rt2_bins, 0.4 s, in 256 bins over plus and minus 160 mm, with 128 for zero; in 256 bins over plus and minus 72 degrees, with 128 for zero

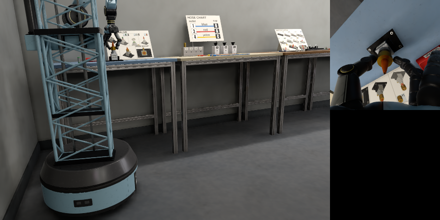R 562 -165 976, 0 0 -100, 45 89 0, 45, tips 0 -35 175, 30 122 160, 0 33 178, -30 121 160. Base. Camera -1528 -344 922, 97 -11 -24, -12 -99 -4

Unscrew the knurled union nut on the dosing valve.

0 128 128 128 128 128 53 179 128 128 128 128 128 128 128 128 128 128 127 129 128 128 128
